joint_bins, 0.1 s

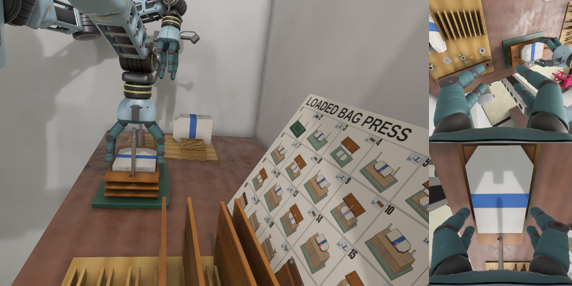R joints 99 -1 -116 86 101 -65 78, 410 68 90, 0 0 -100, 100 7 0, 98, tips 19 -58 131, 19 57 132, -19 57 131, -19 -57 132. L joints 65 74 -49 94 -74 102 -74, 448 357 265, -4 -37 -93, -10 -92 38, 50, tips 19 33 131, 19 -33 131, -19 -33 131, -19 33 131. Torso joints 740. Base. Camera 517 -639 333, 10 96 -27, 99 -7 10

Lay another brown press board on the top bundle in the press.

128 128 128 128 128 128 128 228 128 128 128 128 128 128 128 128 128 128 128 128 128 128 128 128 128 128 128 113 128 128 128 128 128 128 128 128 128 128 128 128 128 128 128 128
